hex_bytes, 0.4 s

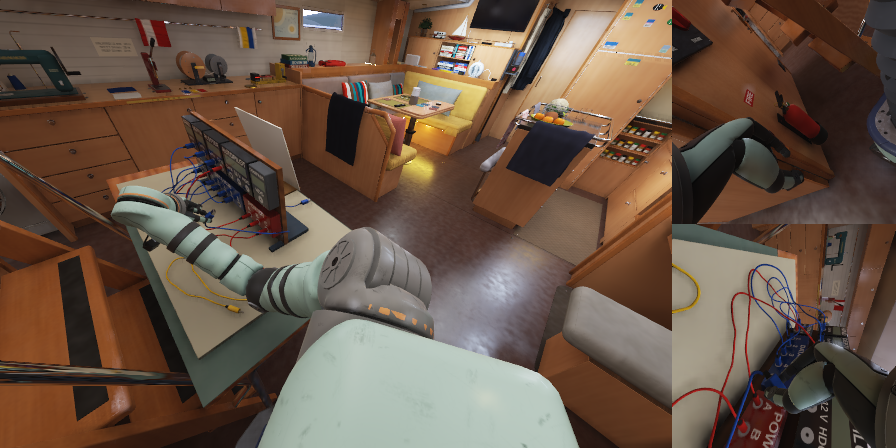R -327 433 485, 51 74 44, -65 0 76, 3, tips 18 28 104, 13 50 105, 6 37 52. L -192 878 -379, 0 100 0, 89 0 -46, 13, tips 13 -21 105, 13 -57 105, 5 -37 62. Base. Head -72 40. Camera 1415, 6 66 75, 100 -8 0

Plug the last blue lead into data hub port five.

8A5AEB95979F7F3783FFF7EB7FB802800800800800800800800800800800800800D78800800800800800800800800800800800800800800
